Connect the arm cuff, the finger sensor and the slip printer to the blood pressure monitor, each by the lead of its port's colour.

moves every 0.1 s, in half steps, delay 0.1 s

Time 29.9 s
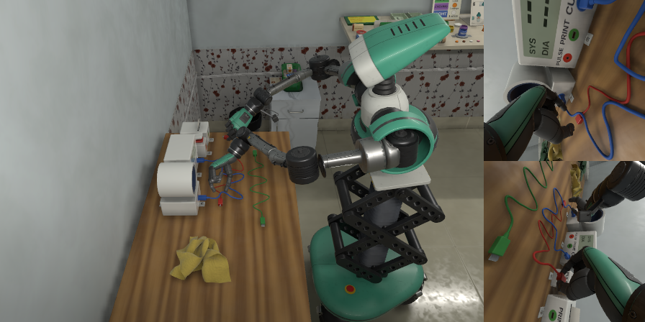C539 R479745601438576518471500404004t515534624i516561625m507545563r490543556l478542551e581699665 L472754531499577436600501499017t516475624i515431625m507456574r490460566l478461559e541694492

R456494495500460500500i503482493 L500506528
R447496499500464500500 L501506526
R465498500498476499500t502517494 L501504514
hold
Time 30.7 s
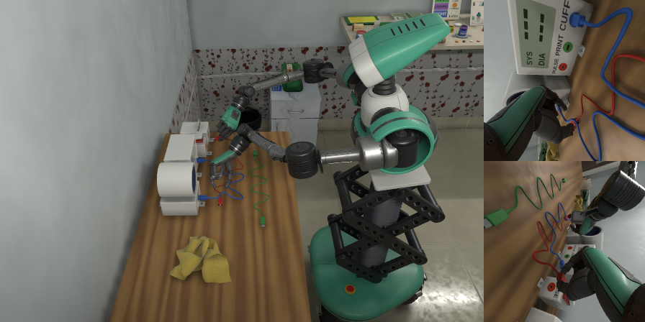C539 R469744600435576501498499400005t515533624i516561625m507545563r490543556l478542551e573701660 L472755536499577436600501499017t516475624i515431625m507456574r490460566l478461559e541695497

hold
L500504500
L500524500
L500542496
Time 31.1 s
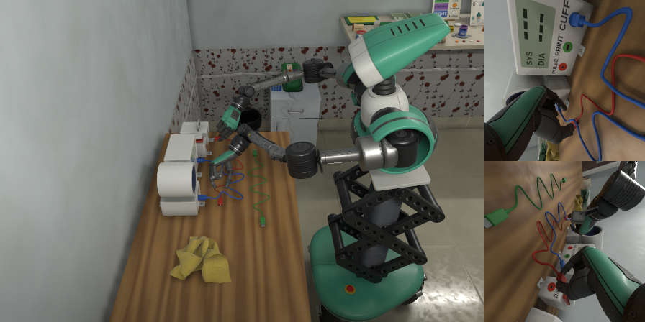C539 R469744600435576501498499400005t515533624i515561625m507545563r490543556l478542551e573701660 L472756536499577436600501499017t516475624i515431625m507456574r490460566l478461559e541696497

L500542484
L498526471
L501512463
L500504461t499500501
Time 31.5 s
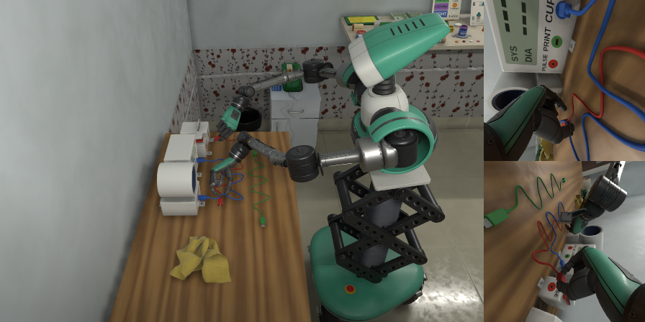C539 R469744600436576501498499400005t515533624i515561625m507545563r490543556l478542551e573701660 L471763533499577436600501499017t516476624i515431625m507456574r490460566l478461559e542699494

L501502463
L500504469
R500500500 L500504481t499498500
L499504490t499497499
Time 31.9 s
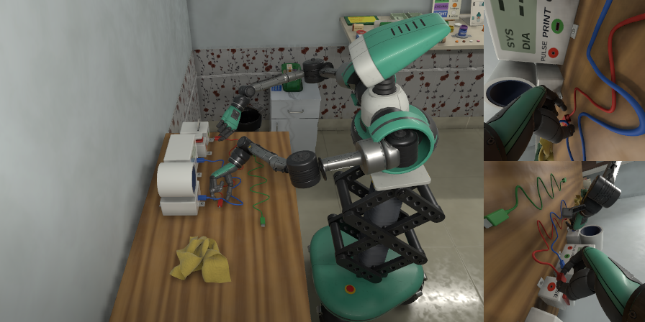C539 R469744600435576501498499400005t515533624i515561625m507545563r490543556l478542551e574701660 L472763527499577436600501499019t515477625i515431625m507456574r490460566l478461559e542699489

Lt500497499
L499502497
L499502497500502500500t501495499
L501500505500506500500t502488498i501508499m500500499r500500498l501500499e498492499
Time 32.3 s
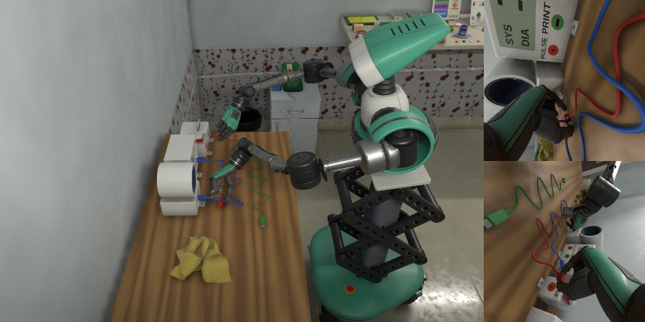C539 R469744600435576501498499400005t515533624i515561625m507545563r490543556l478542551e574701660 L472763526499577436600501499019t514477625i515431625m507456574r490460566l478461559e542699488

L503500518500512500500t502481495i502515496m500500497r500500497l501500497
L504500528500516500500t502479494i502517495
L505498531500518500500t500507501i499493502m499500502r500500502l500500501
L505496524500514500500t499515503i498486504m499500502r500500502l500500502
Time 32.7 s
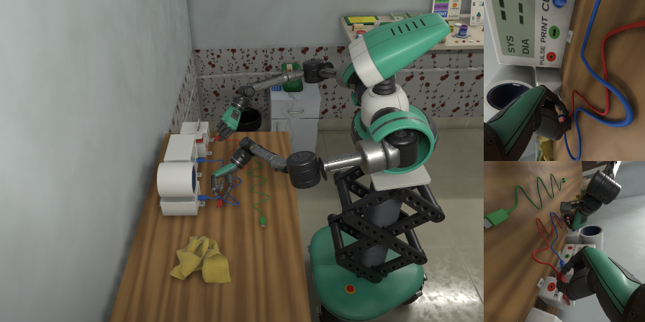C539 R469744600435576501498499400005t515533624i515561625m507545563r490543556l478542551e574701660 L472763530492577436599501489000t516463621i517443622m507456572r490460564l479461557e542698488

L505496512500508500500t498518504i498486504r500500502
L501500503t498511502i499496501m500500501l500500501
Lt499503501
L500500500t500497499
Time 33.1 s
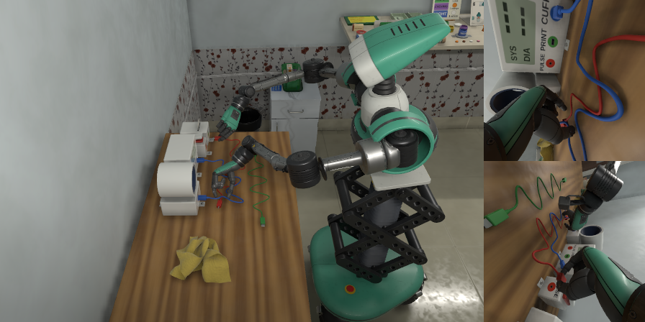C539 R469744600435576501498499400005t515533624i515561625m507545563r490543556l478542551e574701660 L472763532490576436599501486022t514481625i515430626m506456574r490460566l478461559e542698488

L502498501t500495499i500501499
L499498509t501495499
L499500518
L498500522t500497499
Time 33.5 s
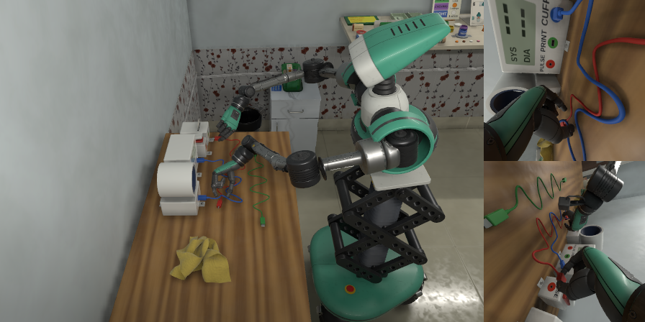C539 R469744600435576501498499400005t515533624i515561625m507545563r490543556l478542551e574701660 L472763534490577436599501486016t515475624i515431625m506456574r490460566l478461559e542698490

L498500520t500499500
L499500513
Lt500501500
Lt500501500
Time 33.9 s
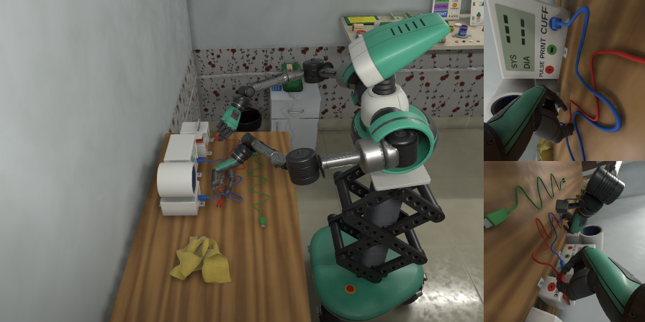C539 R469744600435576501498499400005t515533624i515561625m507545563r490543556l478542551e574701660 L472763537490577436599501486016t515475624i515431625m506456574r490460566l478461559e542699493

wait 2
L500500488500502500500
L500500469500506500500
L499498458500508500500
L500492456500508500500e500484449
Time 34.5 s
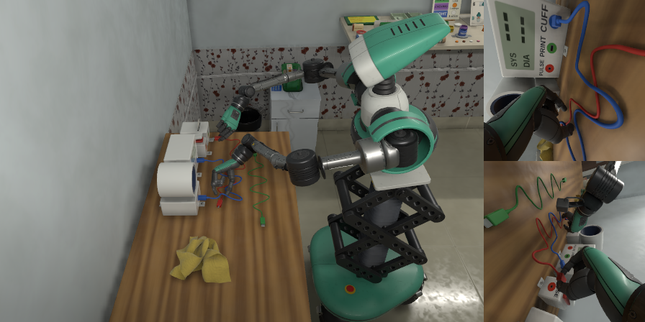C539 R469744600435576501498499400005t515533624i515561625m507545563r490543556l478542551e574701660 L472763534489576436599501484016t515475624i515431625m506456574r490460566l478461559e542699490

L500492461500508500500
L498496464500506500500
L499502474500504500500
L499508483500502500500t498499500
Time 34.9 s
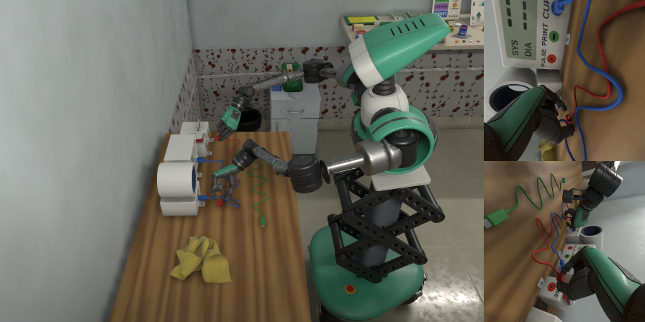C539 R469744600435576501498499400005t515533624i515561625m507545563r490543556l478542551e574701660 L471762526485576437598501478018t516476624i515431625m506456574r490460566l478461559e542696479

L501508491500502500500
hold
hold
Li500499500
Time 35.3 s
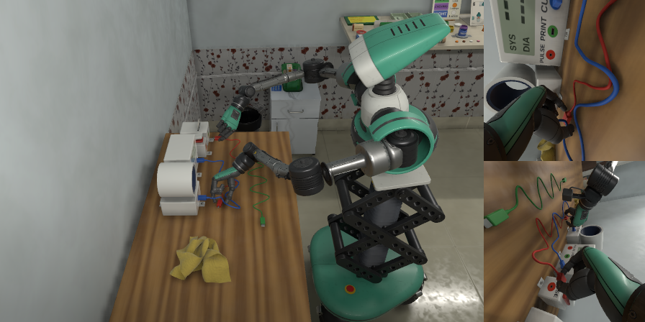C539 R469744600435576501498499400005t515533624i515561625m507545563r490543556l478542551e574701660 L471763524485576437597501477017t514476624i515431625m506456574r490460566l478461559e542697478

Lt500494500i500505500
Lt501489500i501510500
Lt501494499i500504499m500500499
L498502499t502485496i502512496m500500497r500499498l501499498
Lt503478493i503519493r500500497
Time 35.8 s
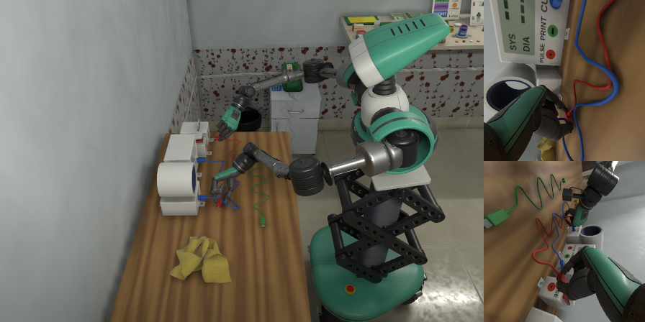C539 R469744600435576501498499400005t515533624i515561625m507545563r490543556l478542551e574701660 L472763524485576437597501477010t514471624i515437625m506456574r490460566l478461559e542696478

Lm500500497r500500497l501500497
Lm500500497r500500497l501500498
Lm500500497r500500497l500500498
Lm500500497r500500497l500500498
Lm500500497r500500497l500500498
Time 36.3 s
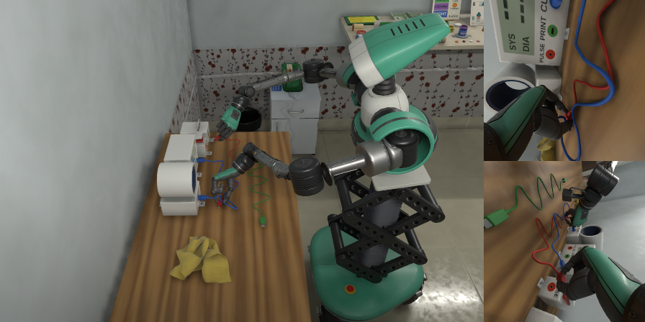C539 R469744600435576501498499400005t515533624i515561625m507545563r490543556l478542551e574701660 L471763524485576437597501477004t514467624i516440624m506456569r490460561l479460555e542697478

Lm500500497l500499498
Lm500500497r500499497l500499498
L497500510
L495500525m500500497l500499498
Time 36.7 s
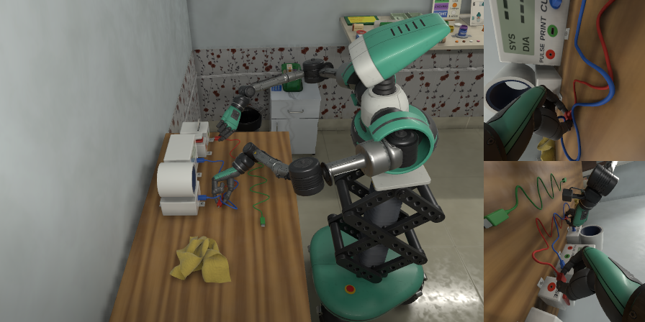C539 R469744600435576501498499400005t515533624i515561625m507545563r490543556l478542551e574701660 L471763524485576437597501477004t514467624i516440624m506456565r490459558l478459553e542697478

L490500541
L489498547t502488496i502510497m500499498r500499499
L489496547t502493498i501505499l500499499
L490490545500502500500t501493498r499499499
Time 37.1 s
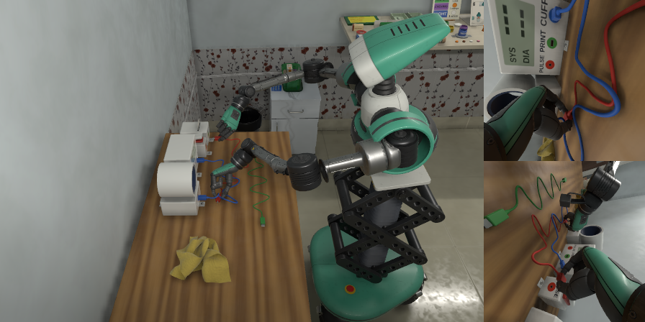C539 R469744600435576501498499400005t515533624i515561625m507545563r490543556l478542551e574701660 L469763533485576437597501477005t515467624i516439624m506455562r490458556l478458551e541698487

L491474534500508500500r499499499e497484521
L495454520502518501500e495468488
L499448509502526501500t501492498i501508498r500499500
L500460507500532500500t501493498i501507498
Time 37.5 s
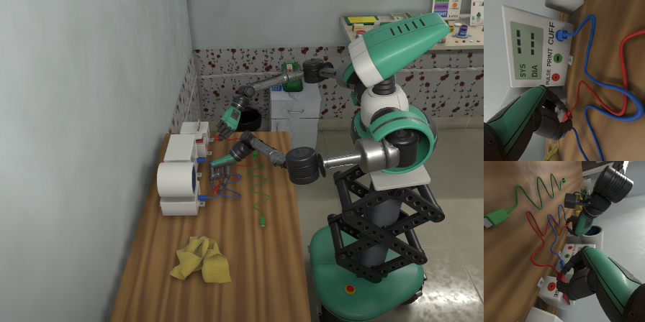C539 R469744600435576501498499400005t515533624i515561625m507545563r490543556l478542551e574701660 L468757538480576439595501470005t515467624i516439625m506455562r490458556l478458551e541695489

L499476509498536499500
L497484510500540500500
L496486511500542500500
L496488511500542500500t501492498i501508498
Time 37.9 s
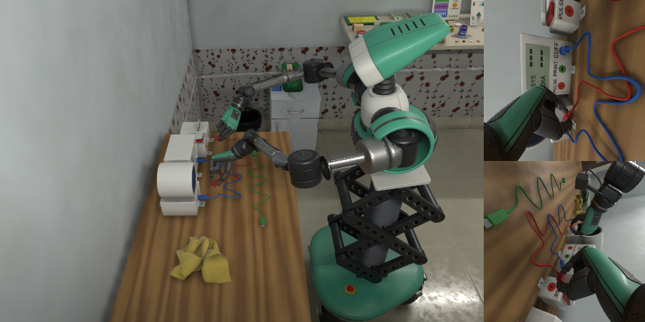C539 R469744600436576501498499400005t515533624i515561625m507545563r490543556l478542551e574701660 L467752540465576446584501446005t515467624i516439625m506455562r490457556l478458551e541691481

L495488513500540500500i501507498e506484466
L495490513500540500500t501493498e505482468
L495488513500540500500
L496490511501540498500
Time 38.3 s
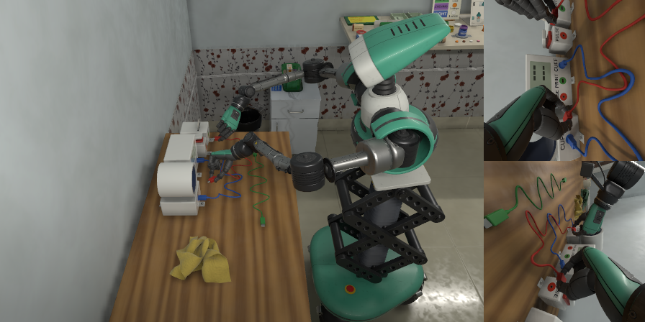C539 R469744600436576501498499400005t515533624i515561625m507545563r490543556l478542551e574701660 L465750544449576459563500422005t515467624i516439625m506455562r490457556l478458551e542688472

L495488513503540499500t501491497i501509497
L494488510501542498500i501508498
L493488512500542500500t501490497i501510497
L491488511500540500500t501488496i501512496e503472490
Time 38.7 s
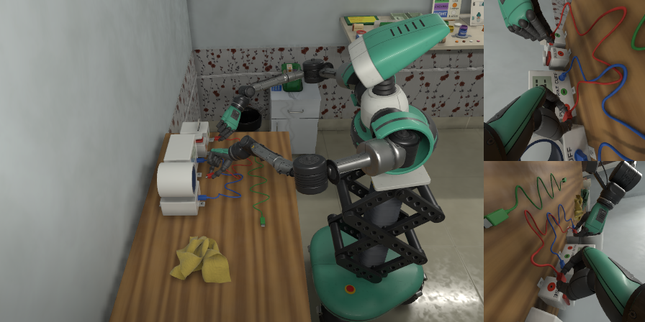C539 R469744600435576501498499400005t515533624i515561625m507545563r490543556l478542551e574701660 L463747547440576475538500408004t515466624i516439625m506455562r490457556l478458551e544685468

L495492513500540500500t502486496i502514495e501466498
L493488512500540500500t502484495i503516494e498460508
L494490510501540498500t502482494i503517494e498472508
L490488508500538500500e499498502
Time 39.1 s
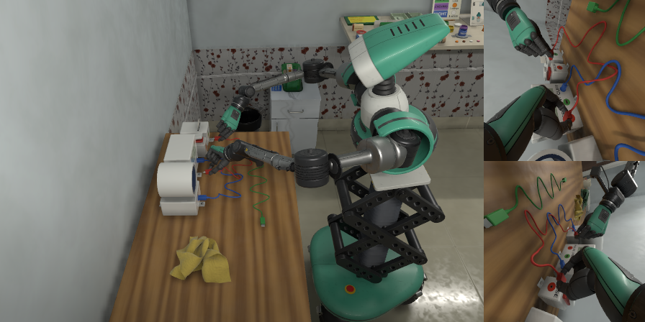C539 R469744600435576501498499400005t515533624i515561625m507545563r490543556l478542551e574701660 L462746550436576492511500401004t515466624i516439625m506455562r490457556l478458551e544678468

L492490509500530500500t502485495i502515494e502520497
L497496505500518500500t502487496i502514495e502518497
Li502513495
L502500501t501489497i501511497
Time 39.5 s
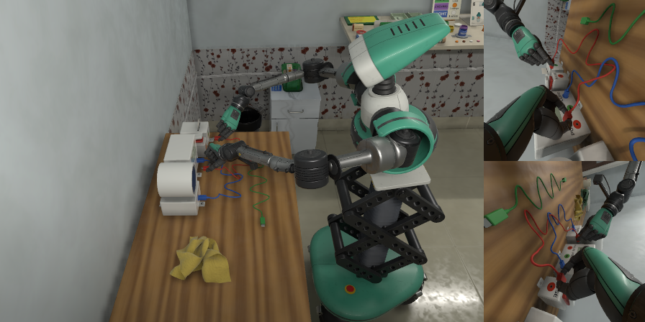C539 R469744600435576501498499400005t515533624i515561625m507545563r490543556l478542551e574701660 L461744551435576501497500400004t515466624i516440625m506455562r490457556l478458551e544681468

Lt501493498i501507498
hold
hold
R488522500 L488522500504502498500t501493498
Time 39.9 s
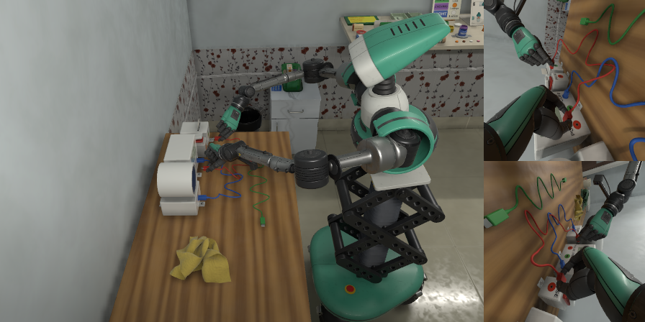C539 R469744600436576501498499400005t515533624i515561625m507545563r490543556l478542551e574701660 L461745552435576501497500400005t515467624i516439625m506455562r490457556l478458551e544681468

R476544502501502498500 L477542500505504496500
R469560500500504496500 L469560498504506493500t501492498
R469552500e478516475 L468552499504504493500t501493498
R483534501t500509497i501492497 L481536500t501492498
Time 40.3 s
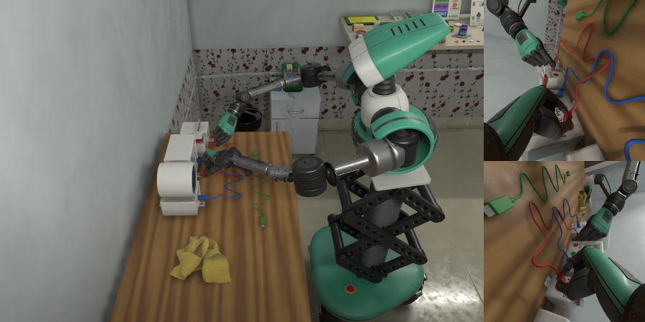C539 R464754600437578502496499400005t515533624i515561625m507545563r490543556l478542551e569705656 L455754552439579506494503400005t515467624i516439625m506455562r490457556l478458551e543694473

R495512501500502500500t500508498 Lt501493498
Ri501492498
hold
L501500498500502500500
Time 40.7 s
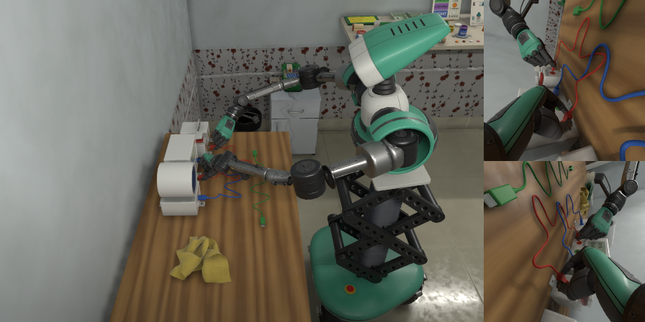C539 R463756600437578502496499400004t514533624i515561625m507545563r490543556l478542551e569705655 L455756552439579506494503400005t515467624i516439625m506455562r490457556l478458551e543696474

hold
hold
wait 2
L500498500
R500498500 L500496500
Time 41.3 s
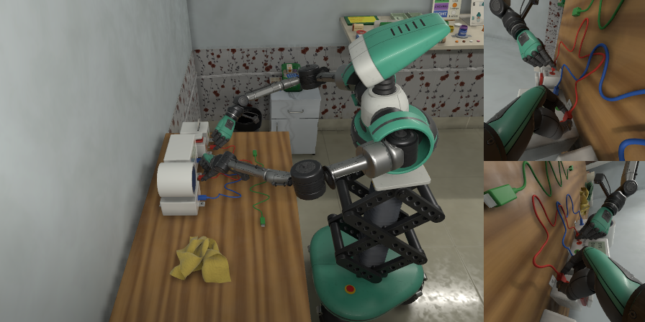C539 R463756600437578502495499400004t514533624i515561625m507545563r490543556l478542551e569705655 L455756552439579507494503400005t515467624i516439625m506455562r490457556l478458551e543696474

hold
hold
hold
R500498500 L498500499
R496498500 L494502499
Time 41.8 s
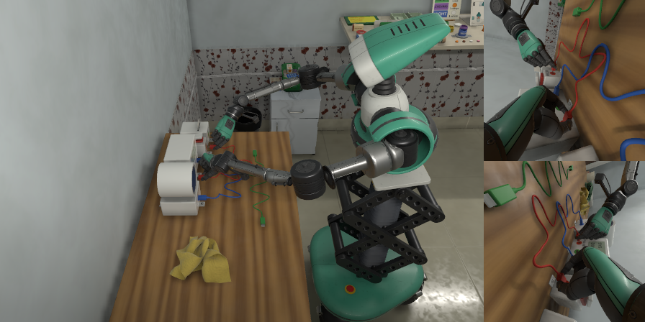C539 R463756600437578502495499400004t514533624i515561625m507545563r490543556l478542551e569705655 L454756552439579507494503400005t515467624i516439625m506455562r490457556l478458551e543696474

R493498500 L490502501
R491500499 L490500501
R490500501 L490498501
R491498499 L491498499
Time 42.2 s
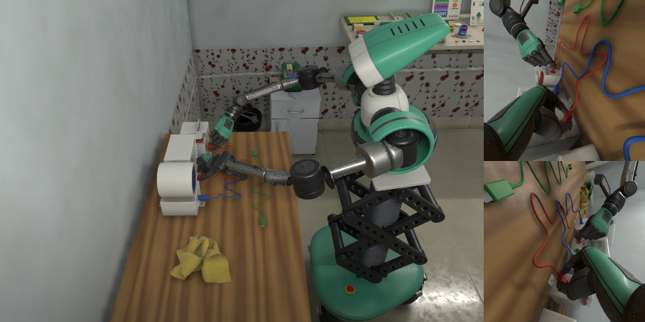C539 R461756600437578502496499400004t514533624i515561625m507545563r490543556l478542551e567706654 L452756552439579507493503400005t515467624i516439625m506455562r490457556l478458551e543697476

hold
Rt501509497i501491497 Lt500492498
R497502501t501511496i502489496 Lt500490497i502510497
Rt501513496i502487496 Lt500488496i502512496
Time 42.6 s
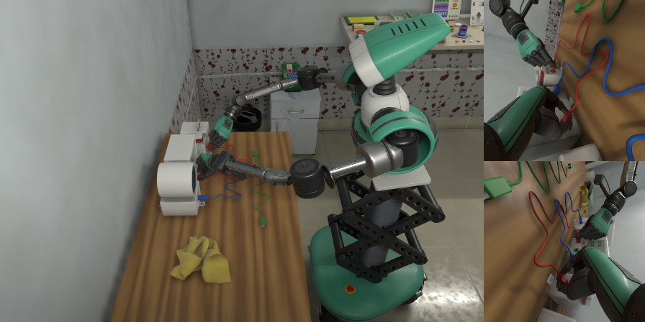C539 R461755600437578502495499400004t515534624i515561625m507545563r490543556l478542551e567706653 L452756552439579507493503400005t515467624i516439625m506455562r490457556l478458551e543697477

Rt501515495i502486495 Lt500486495i502514495
Rt502517494i503483494 Lt501483494i502516494
R497500501t503526489i505474488 Lt502474489i504525488m500500501l501501501
R496502502t504531486i506470485 L496500500t503470486i505529485
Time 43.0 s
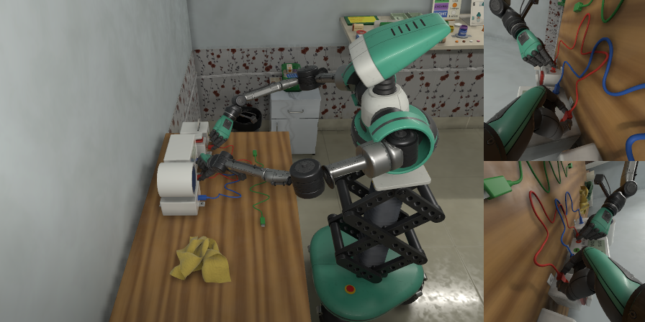C539 R461755600437578502496499400003t515534624i516561625m507545563r490543556l478542551e567706653 L452756552439579507493503400004t515466624i516439625m506455562r490457556l478458551e543697477

R492502502i506469485 L492502498i505530485
R486502503 L488502497t503470486
R481502505 L481502496
R480502507 L479502497l500500499
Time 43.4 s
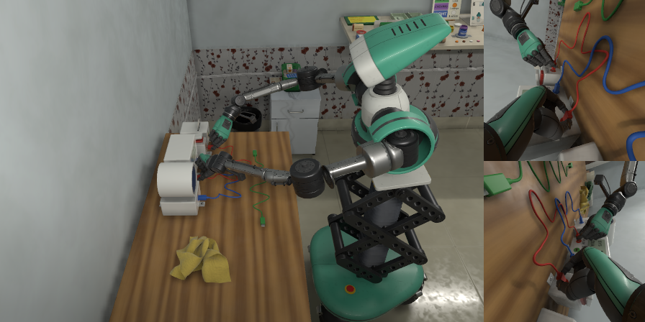C539 R460756600437578502496499400003t516535624i516560625m507545563r490543556l478542551e566706652 L451756552439579507493503400003t515465623i517440625m506455563r490457556l478459551e543698479

R477502507 L475502495
R472504509 L474504494
L478504494
L481504493
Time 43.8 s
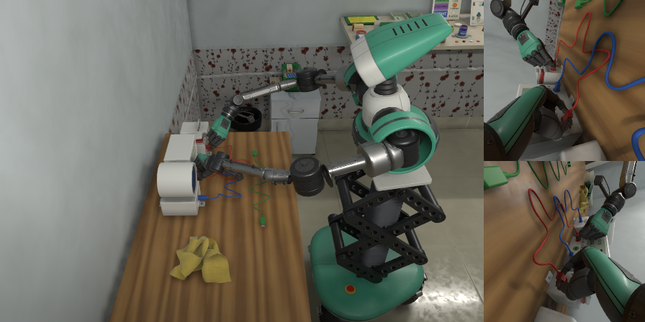C539 R458756600438578501496499400003t518535624i516560625m507545563r490543556l478542551e564707650 L449756552440579507493504400002t517465623i517440625m506455563r490457556l478459550e543699481

L481504493
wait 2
R485504505t501519493i504481493 L485504494t501482493i502519493
R490502506t500503499i501497499 L489502496t500497499i500503499
R493502503t500499500i499501500 L493502496t500501500i500499500
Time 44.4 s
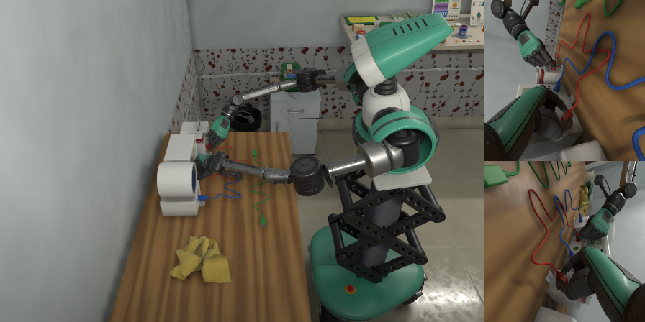C539 R458755600437578501496499400003t519535624i518561625m507545563r490543556l478542551e565706650 L449756552439579507493503400003t517465623i517439625m506455563r490457556l478459550e543699481

R499502502t499498500 L498502499t499502500i500499500
R504502500t499498500i499501500 L506502501t499502500i500500499
R510498499t499498500 L513496501t499503500i500499499
R514492499t499493500i500506499m500500502r500499502l500499502 L516488500t499507501i500495500m500501503r500501502l500501502e500482481
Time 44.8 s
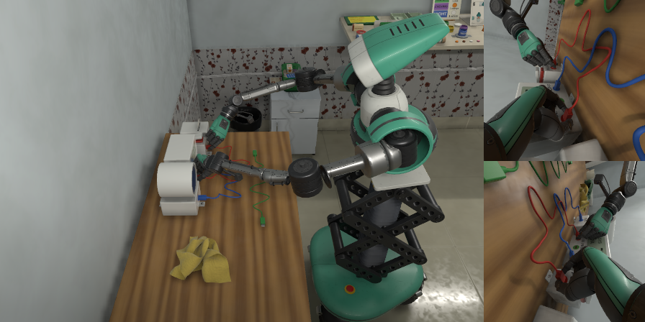C539 R458756601437578502496499400007t518533624i515564625m507545563r490543556l478542551e565706651 L449756551439579507494503400006t517467623i517436625m506455563r490457556l478459550e543699479

R517484499t498493500i500507499m500500504r500499504l500499503 L519478500500498500500t499507501i499493501m500501506r500503504l501502505
R524474498500506500500i500504500m499500506r501497505l501497504 L530466501500488500500t499506501i499496501m500500506r500502506l500501504
R532468498500512500500m499500506r500499506l501499505 L544460505499476502500t499503500i499500500m500500506r500501504l501501506e498398468
R534470497500516500500t499499501m500500506 L545466499500474500500i499501500m500501505e499378486
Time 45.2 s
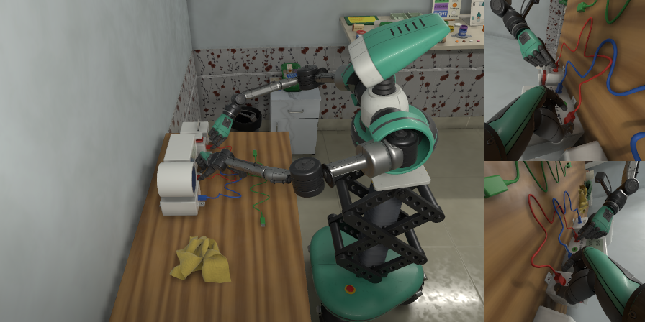C539 R462752600437578504493499400016t516526624i516570625m506544568r490540560l478539555e569704656 L454751552438579503499503400016t516474624i516430626m506456569r490460561l478460555e542687473

R533478496500518500500m500499504r500501503l500500503 L538480487501476498500m500500502r500500502l501501504e502398501
R530484497500518500500m500499503r500500502 L531494483499478497500m500500502r500500502l500500502e505438499
R529486494500518500500t499500500i499500500m500500502r500500502l500500502e518478520 L531498483499478497500m500500502r500500502e508480482
R532492493501524498500 L537500478499472497500r500500502e513522454
